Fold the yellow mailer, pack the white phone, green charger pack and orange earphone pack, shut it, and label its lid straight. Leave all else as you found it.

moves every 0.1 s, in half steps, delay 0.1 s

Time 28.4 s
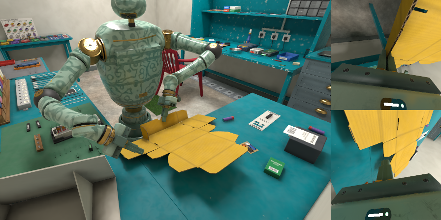C532 R478621374576563512536443573000e378587412 L494638444479577439556459428002e564563506

hold
hold
hold
R506526499499502503500 L498506501494500501500
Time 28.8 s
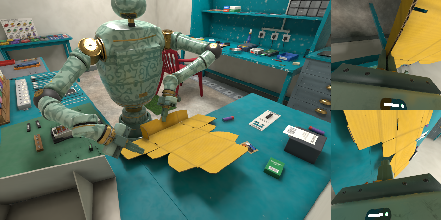C532 R478621374576563512536443573000e378587412 L494638444479577439556459428002e564563506

R512554497499506503500 L497508502489500497500
R518562499499506503500 L498506501490500499500
R520552502499506503500e515516503 L498504501
R527530514504500500500
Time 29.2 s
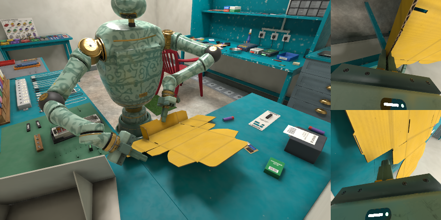C532 R482633374575565509540444572000e382592413 L494639444481573435554452431002e564568507

R532510523511496496500 L500502500500500504500
R531500521514496496500 L500498500507500508500
R524500514514496501500 L501496497516502512500
R518500508513496502500 L502492496522502515500
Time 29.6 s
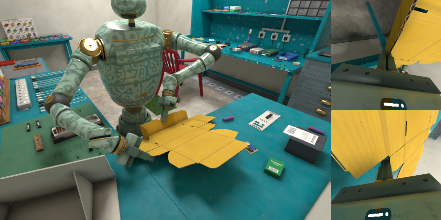C532 R488634378576563517538436567000e388594412 L495638444479576439557459429002e565564506

R514502504511498503500 L501490495523504516500
R510500501511498503500 L500490496524504514500
R508500502512498505500 L500492496526504513500
R508498502510500506500 L501492495526504513500e467420471
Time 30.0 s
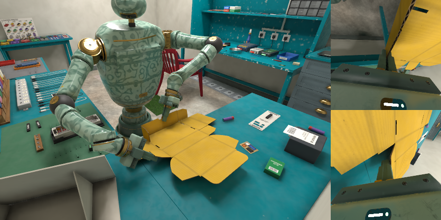C532 R490635378574563524538432562000e393593411 L495636443469583454559479422002e562551502

R508498502508500507500 L503492494526502513500
R509494504508500507500 L503492494524500509500e457436469
R514486513508500509500 L503494494515500505500e478468485
R527476526507502512500 L501498497
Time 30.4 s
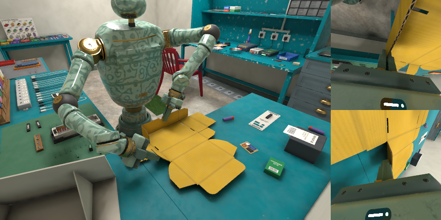C532 R492633379570566528543430558000e397591409 L496635441461586467559496420002e556539498

R539480535504502514500
R545492541498502513500
R544512537489504509500
R540530533481504507500
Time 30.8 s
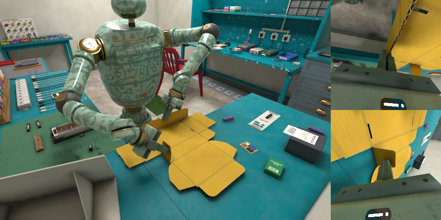C532 R502632387564573524550436558000e402590408 L496634441461586467559496420002e555539498

R530540524476504502500
R521544516475506501500
R509530508482504501500
R502508503
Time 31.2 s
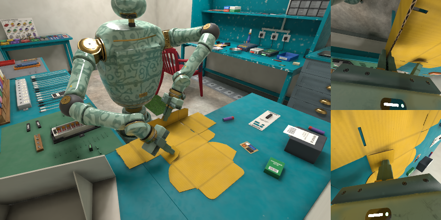C532 R507640391564576510553447566000e403593410 L496634441461586467559496420002e555538498

R495476496502502508500
R491446489508504518500
R492430486511504526500
R492426486511504531500
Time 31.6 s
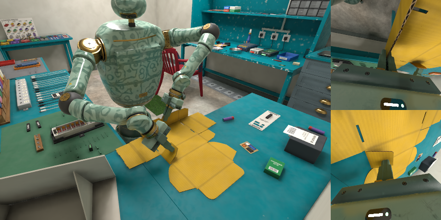C532 R505630389555583512561451563000e406586407 L496634441461586467560496420002e555538498

R493424483510504533500
R493426483510502533500
R495452491506502522500
R498480497502500508500
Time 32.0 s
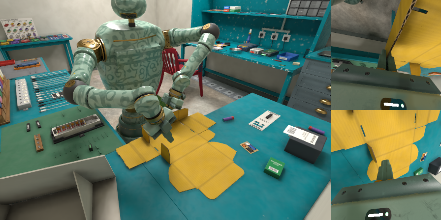C532 R504617386536592515572462558000e416573403 L496634441461586467559496420002e555538497

hold
R500500500500500500500
hold
hold
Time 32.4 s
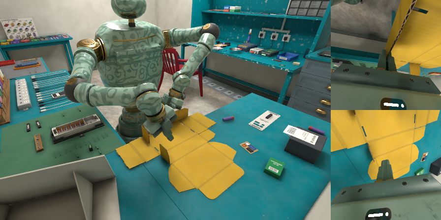C532 R504616386535592516572463558000e417572403 L496634441461586467559496420002e555538497

R480502525491474492537
R459502549480446486500
R451502559478438483500
R453504559478438483500
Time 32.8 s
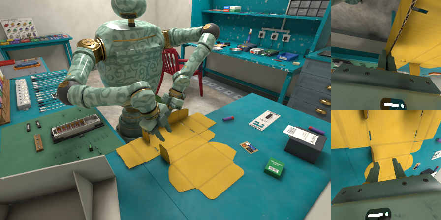C532 R497617394538591517547465581037e406576403 L496634441461586467559496420002e555538498

R453506559478436483500
R453504559478436483500
R452504560478436483500
R452504560478436483500
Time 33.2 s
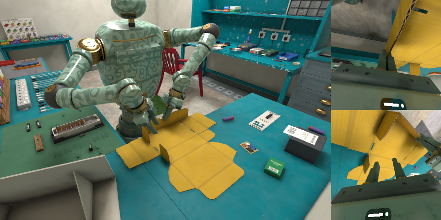C532 R486618407542589521499478598037e392580406 L496634441461586467559496420002e555538498

R452504560478436483500
R454506561478436483500
R462516562479440484500
R473528557483450487500
